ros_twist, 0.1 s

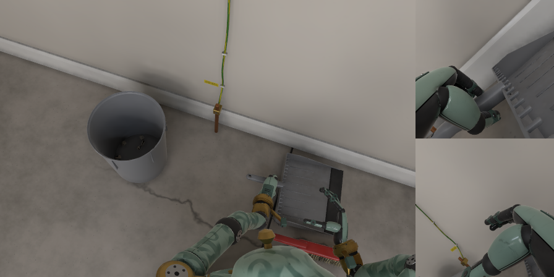R 394 -79 303, 22 97 4, 97 -22 5, 81, tips 13 -10 103, 18 89 104, 3 90 105. L 515 34 34, 48 -5 -87, -87 -10 -48, 6, tips 14 -26 103, 13 -50 104, 6 -39 50. Camera 46 100 1306, 39 15 -91, 35 -94 0

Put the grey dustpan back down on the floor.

right_twist: {linear: {x: 0.000, y: 0.000, z: 0.000}, angular: {x: 0.00, y: 0.00, z: 0.00}}
right_gripper: {position: 0.081}
right_thumb: {thumb_x: 0.000, thumb_y: 0.000, thumb_z: 0.000}
right_index: {index_x: 0.000, index_y: 0.000, index_z: 0.000}
right_middle: {middle_x: 0.000, middle_y: 0.000, middle_z: 0.000}
left_twist: {linear: {x: 0.000, y: 0.000, z: 0.000}, angular: {x: 0.00, y: 0.00, z: 0.00}}
left_gripper: {position: 0.009}
left_thumb: {thumb_x: 0.000, thumb_y: 0.000, thumb_z: 0.000}
left_index: {index_x: 0.001, index_y: -0.015, index_z: 0.001}
left_middle: {middle_x: 0.000, middle_y: 0.000, middle_z: 0.000}
